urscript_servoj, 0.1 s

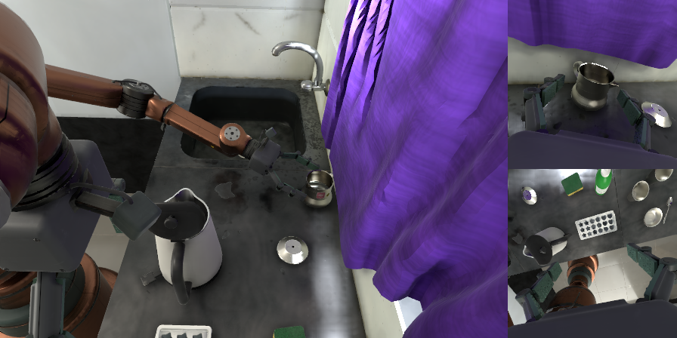R joints 107 71 -69 70 -76 115 -153, 575 -318 407, 0 0 -100, 0 -100 0, 138. L joints 54 37 -54 55 -47 1 -68, 907 167 61, 88 -40 -26, -41 -91 0, 117. Torso joints 365. Camera 735 -478 766, 1 70 -71, 100 1 2
servoj([1.8668, 1.2390, -1.2038, 1.2246, -1.3183, 2.0117, -2.6734]) # right
rq_move(0) # right
servoj([0.9350, 0.6525, -0.9358, 0.9616, -0.8254, 0.0146, -1.1942]) # left
rq_move(39) # left
set_torso([0.365])

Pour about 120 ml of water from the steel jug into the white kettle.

servoj([0.9405, 0.5355, -0.8149, 0.8155, -0.8479, 0.0817, -1.3038]) # left
